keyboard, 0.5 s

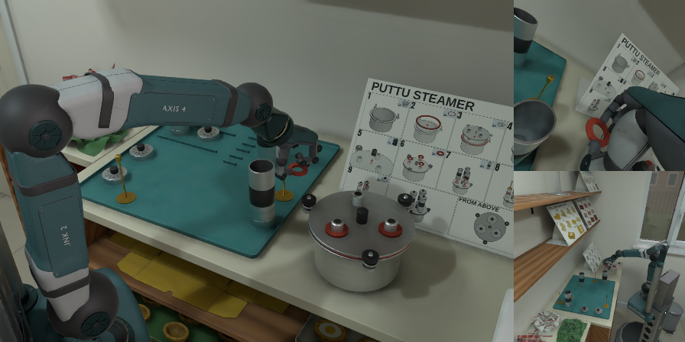R 74 617 915, 4 100 4, 81 -6 59, 19, tips 16 22 106, 17 70 107, 7 43 71. Base. Camera 781, -1 56 83, 100 2 0

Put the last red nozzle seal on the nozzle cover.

> d95 f18 s29 e8 x1
